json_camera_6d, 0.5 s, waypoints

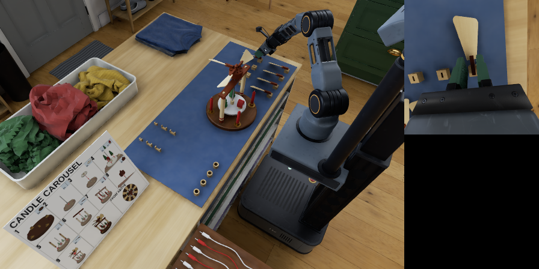R 322 -461 1605, -44 27 85, 54 -68 50, 20. Base. Camera 1083, 0 -59 -81
{"arm": {"position": [0.322, -0.461, 1.605], "rotation": [-0.714, -0.683, -0.154, 0.542, -0.678, 0.497], "gripper": 0.020}, "base": [0.000, 0.000, 0.000]}

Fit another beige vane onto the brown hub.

{"arm": {"position": [0.317, -0.457, 1.615], "rotation": [-0.713, -0.684, -0.154, 0.543, -0.678, 0.495], "gripper": 0.020}, "base": [0.000, 0.000, 0.000]}
